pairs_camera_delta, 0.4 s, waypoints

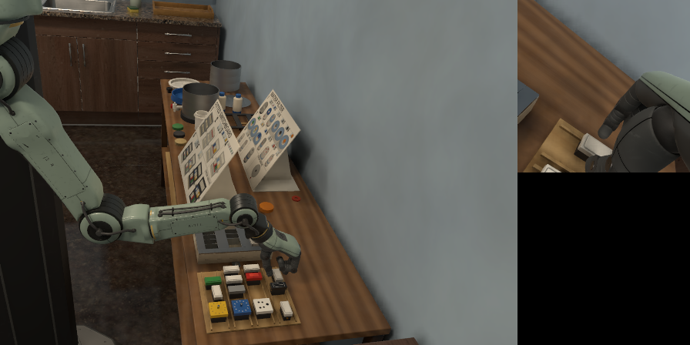R 56 280 1305, -9 86 49, 97 -4 24, 14, tips 19 32 149, 20 79 150, 8 52 90, -13 48 80. Base. Camera 927, 12 -86 -49

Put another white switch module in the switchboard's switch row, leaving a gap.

position x=-1 y=+7 z=+4 rotation rx=+0.0 ry=+0.0 rz=+0.0 grip=+1 thumb thumb_x=+0 thumb_y=+0 thumb_z=+0 index index_x=+0 index_y=+0 index_z=+0 middle middle_x=+0 middle_y=+0 middle_z=+0 ring ring_x=+0 ring_y=+0 ring_z=+1
